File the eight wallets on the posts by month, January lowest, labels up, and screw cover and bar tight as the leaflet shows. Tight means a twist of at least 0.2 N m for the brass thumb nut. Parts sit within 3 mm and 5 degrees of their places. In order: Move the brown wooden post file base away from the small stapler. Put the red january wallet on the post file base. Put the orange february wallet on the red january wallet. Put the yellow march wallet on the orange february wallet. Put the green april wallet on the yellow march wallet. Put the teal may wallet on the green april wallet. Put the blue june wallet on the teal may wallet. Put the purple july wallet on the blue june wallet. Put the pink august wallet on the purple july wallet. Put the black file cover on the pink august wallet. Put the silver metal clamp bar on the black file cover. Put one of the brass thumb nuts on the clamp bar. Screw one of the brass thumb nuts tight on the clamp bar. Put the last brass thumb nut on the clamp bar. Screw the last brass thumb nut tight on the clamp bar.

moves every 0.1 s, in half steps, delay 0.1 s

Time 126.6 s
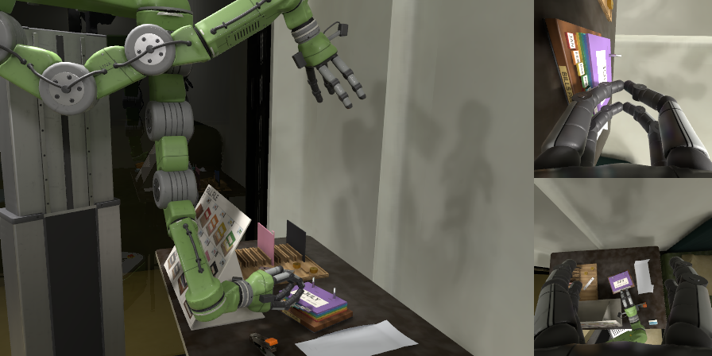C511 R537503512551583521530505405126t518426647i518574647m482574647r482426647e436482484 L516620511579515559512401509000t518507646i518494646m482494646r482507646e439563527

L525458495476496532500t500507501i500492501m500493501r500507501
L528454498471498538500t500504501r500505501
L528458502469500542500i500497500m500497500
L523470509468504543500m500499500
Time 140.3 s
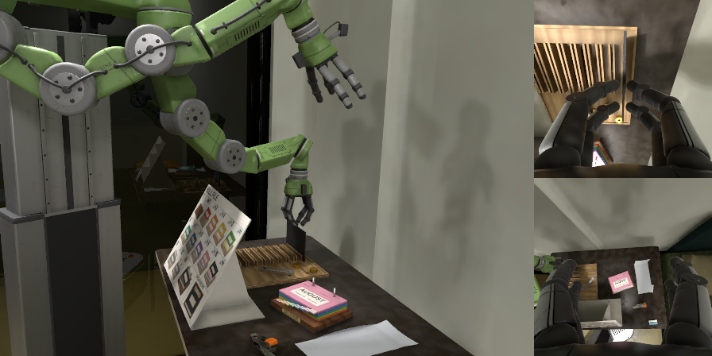C511 R537503512551583521530505405126t518426647i518574647m482574647r482426647e436482484 L525611620500600500594500535009t518512647i518488647m482488647r482512647e466547570

L497518501
L497514501t500497500i500503500m500504500r500497500
Lt500495500i500505500m500506500r500495500
L496502499t500495500i500505500r500495500
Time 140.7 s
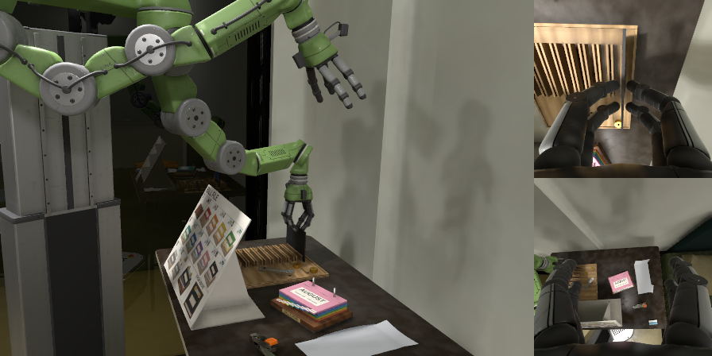C511 R537503512551583521530505405126t518426647i518574647m482574647r482426647e436482484 L526615620500600500594500535008t518512647i518488647m482489647r482512647e466548569

Lt500495500i500505500m500505499r500495500
Lt500496498i500506497m500508496r500493497
Lt500486492i500520489m500522488r500480489
L498500499t500477486i500532479m500534478r500468479
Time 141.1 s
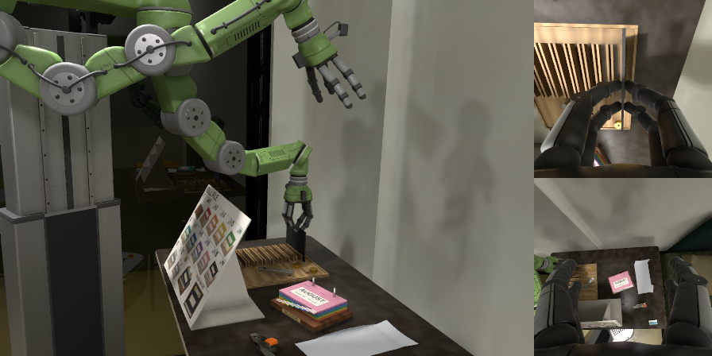C511 R537503512551583521530505405126t518426647i518574647m482574647r482426647e436482484 L525616620500600500594499535000t518508647i518492647m482492647r482508647e466548569

Lt500475484i500535475m500537474r500465475
L498490499t500476485i500535476m500536475r500466476
L499480494i500534477
L505468479r500466477
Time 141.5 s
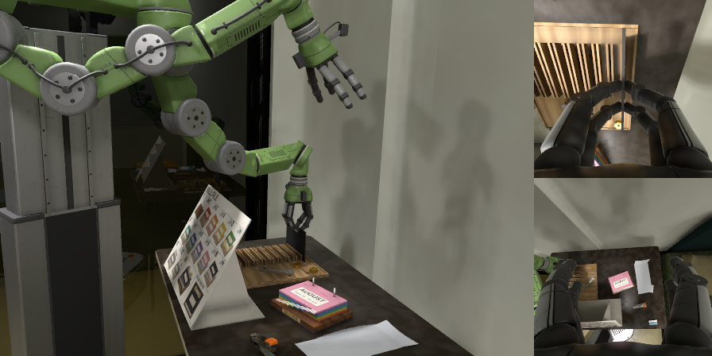C511 R538503512551583521530505405126t518426647i518574647m482574647r482426647e436482484 L526615620500600500594500535000t518506646i518493646m482494646r482507646e466548569

L510460461
L519458438501500498500
L524462415502500494500
L526468394503500488500
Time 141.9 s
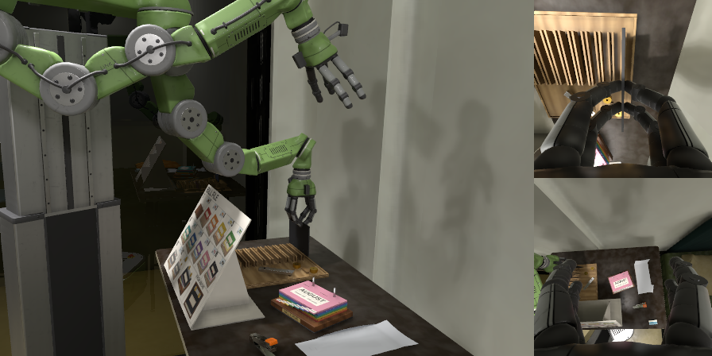C511 R537503512551583521530505405126t518426647i518574647m482574647r482426647e436482484 L528608612501600501594499535000t518506646i518493646m482494646r482507646e465549565

L524472383504500483500
L519476377506500480500
L513478375506500480500
L508480375504498483500
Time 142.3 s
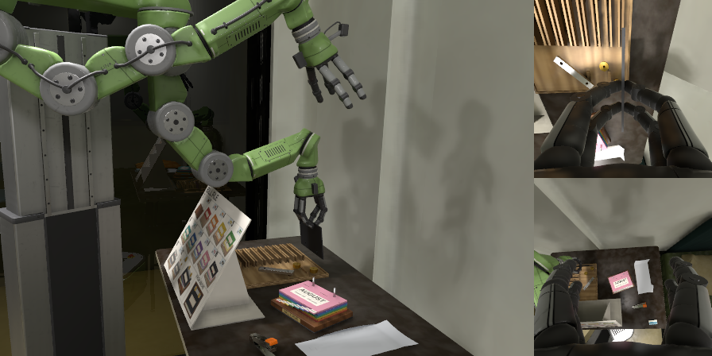C511 R538503512551584521530505405126t518426647i518574647m482574647r482426647e436482484 L534602588513599506593486534000t518506646i518493646m482494646r482507646e457554552

L506480375503498485500
L503482376503498488500
L502484377505496486500
L499490378508492478500
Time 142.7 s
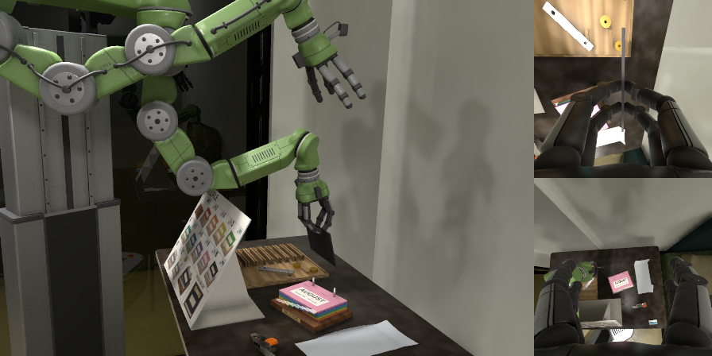C511 R537503512551584521530505405126t518426647i518574647m482574647r482426647e436482484 L536598561523597510590475535000t518506646i518493646m482494646r482507646e448557543

L494496382512488472500
L490504387517484465500
L488512390518482459500
L481520400522482454500
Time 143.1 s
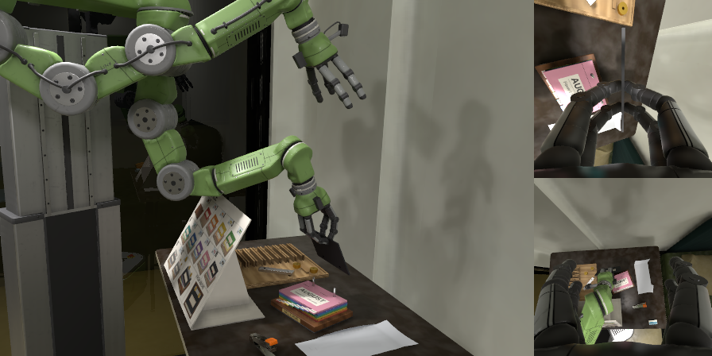C511 R537503512551584521530505405126t518426647i518574647m482574647r482426647e436482484 L536597536540589523580454539000t518506646i518493646m482494646r482507646e438560539

L472526413524484454500
L462534428526486455500
L455540442526488455500
L449546458528490456500
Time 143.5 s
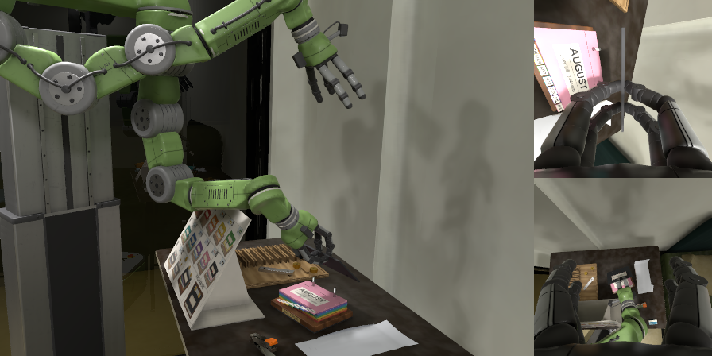C511 R537503512551583521530505405126t518426647i518574647m482574647r482426647e436482484 L532602517562565544555424535000t518506646i518493646m482494646r482507646e434562539

L447546468529494457500
L448546481528498459500
L454546493526500462500
L466544501520502470500
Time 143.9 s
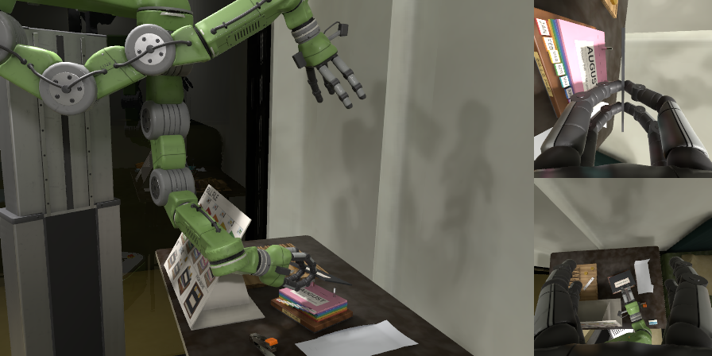C511 R537503512551583521530505405126t518426647i518574647m482574647r482426647e436482484 L521611510575532558526405518000t518506646i518493646m482494646r482507646e436563534

L476538503514502480500
L487526505
L493516503501500498500
L496508502
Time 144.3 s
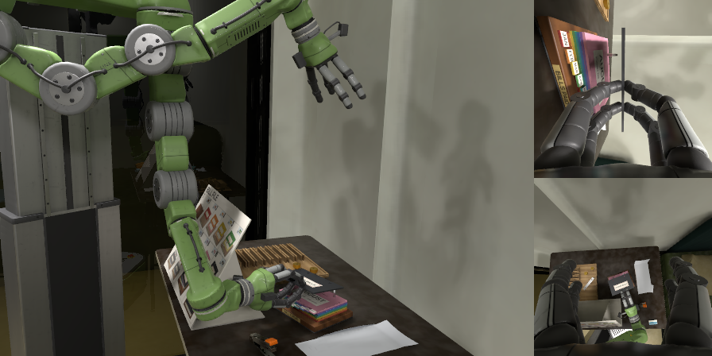C511 R537503512551583521530505405126t518426647i518574647m482574647r482426647e436482484 L516619511579513560510401507000t518506646i518493646m482494646r482507646e439562526

L497502501500500500500
hold
hold
L503498502
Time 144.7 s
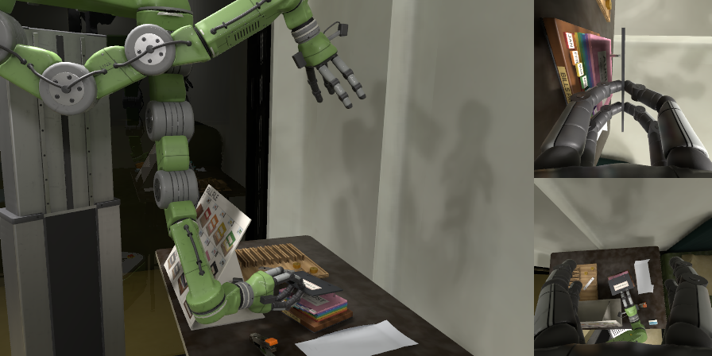C511 R537503512551583521530505405126t518426647i518574647m482574647r482426647e436482484 L516620511579512560510401507000t518506646i518493646m482494646r482507646e439562525

L510500507
L514502512500502500500
L515504513
L510504510
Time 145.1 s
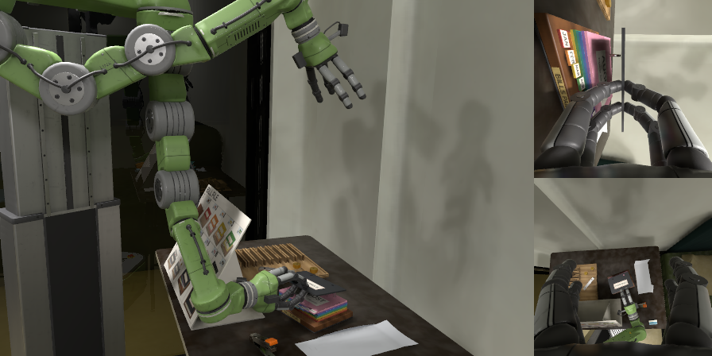C511 R537503512551583521530505405126t518426647i518574647m482574647r482426647e436482484 L520621513580513559510401507000t518506646i518493646m482494646r482507646e440562526

L504504505
L499508502499500502500
L498508499497500505500
L498504499493500510500
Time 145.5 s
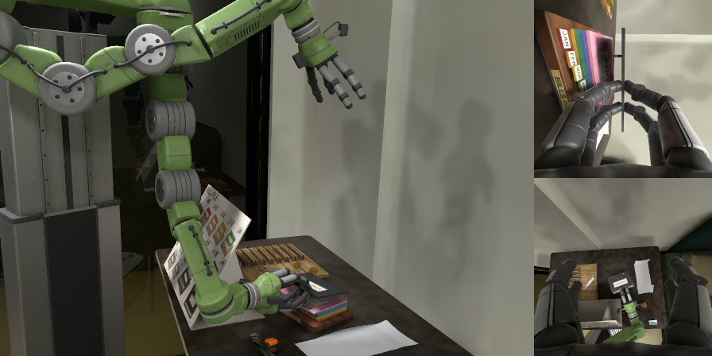C511 R537503512551583521530505405126t518426647i518574647m482574647r482426647e436482484 L520623514580514559511401508000t518506646i518493646m482494646r482507646e441562525

L499498502490500515500t500482490i500527484m500528483r500473484
L499496504490500510500t500494497i500510496m500510496r500490496
L499500502494500505500t500501500i500499500m500499500r500501500
L498502499498500503500t500501500i500499500m500499500
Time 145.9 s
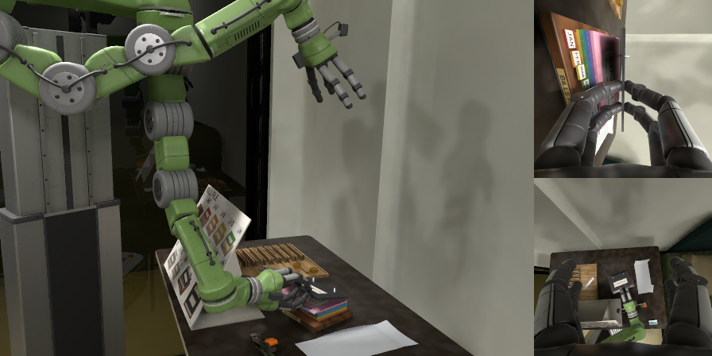C511 R537503512551583521530505405126t518426647i518574647m482574647r482426647e436482484 L521623514578524558519403514000t518507646i518493646m482493647r482508646e438563530

Lt500501500i500498500m500499500r500501500
Lt500502499m500499499r500502499
L497498501t500503499i500497499m500497499r500503499
hold
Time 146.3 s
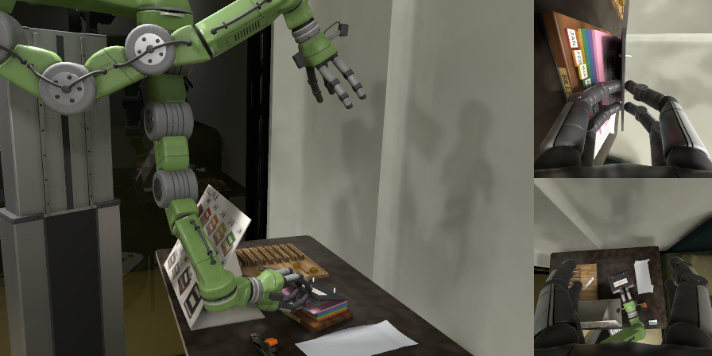C511 R537503512551583521530505405126t518426647i518574647m482574647r482426647e436482484 L521624514578525558521403514004t518510646i518490646m482491647r482510646e438563530

Lt500501500i500498500m500498500
hold
hold
L500498500497500505500i500501500
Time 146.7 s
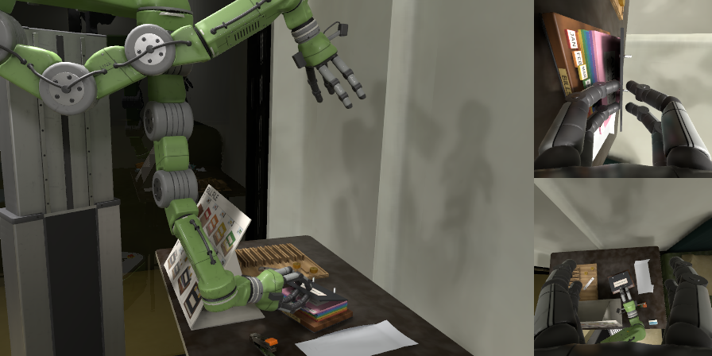C511 R537503512551583521530505405126t518426647i518574647m482574647r482426647e436482484 L521624514578525558521403514008t518511645i518488646m482488646r482512645e438563530

L500500500490500510500
L501500503485498519500m500501500
L499500504479498527500
L499500504475496533500
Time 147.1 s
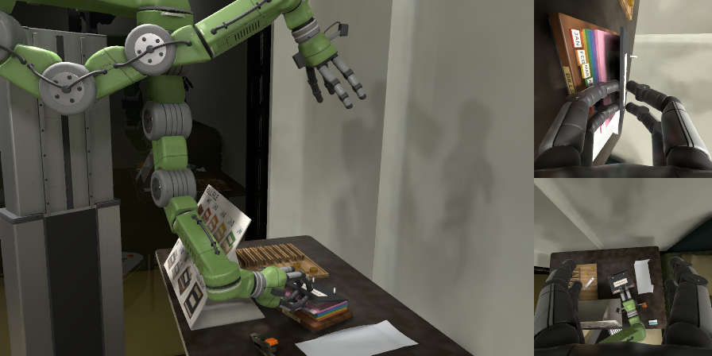C511 R537503512551583521530505405126t518426647i518574647m482574647r482426647e436482484 L521625514574538556531408523007t518511645i518488646m482488646r482512645e436563533

L497500501472496537500
L491496492475498533500
L483492486478500529500
L478482482482500522500
